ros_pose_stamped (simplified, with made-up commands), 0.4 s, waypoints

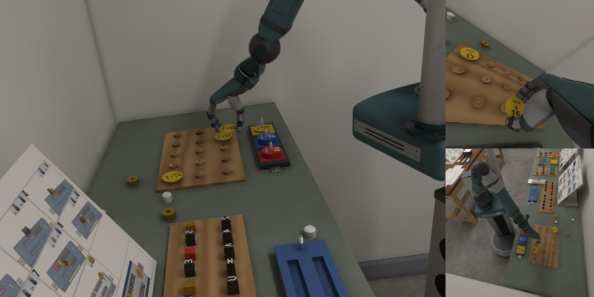R 423 370 74, 0 1 -100, 72 69 1, 43, tips 15 16 124, 21 75 125, 4 74 125. Base. Camera -568 743 508, 85 -30 -42, -38 -92 -11
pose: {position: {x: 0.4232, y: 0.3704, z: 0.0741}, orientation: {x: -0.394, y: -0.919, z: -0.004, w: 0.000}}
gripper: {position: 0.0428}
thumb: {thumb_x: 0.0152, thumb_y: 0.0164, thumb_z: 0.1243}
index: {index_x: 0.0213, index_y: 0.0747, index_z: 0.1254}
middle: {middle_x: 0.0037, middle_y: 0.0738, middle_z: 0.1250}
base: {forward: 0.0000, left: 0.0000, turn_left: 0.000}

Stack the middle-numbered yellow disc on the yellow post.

pose: {position: {x: 0.4596, y: 0.2761, z: 0.0728}, orientation: {x: -0.477, y: -0.879, z: 0.000, w: 0.000}}
gripper: {position: 0.0281}
thumb: {thumb_x: 0.0154, thumb_y: 0.0268, thumb_z: 0.1227}
index: {index_x: 0.0205, index_y: 0.0673, index_z: 0.1242}
middle: {middle_x: 0.0039, middle_y: 0.0705, middle_z: 0.1242}
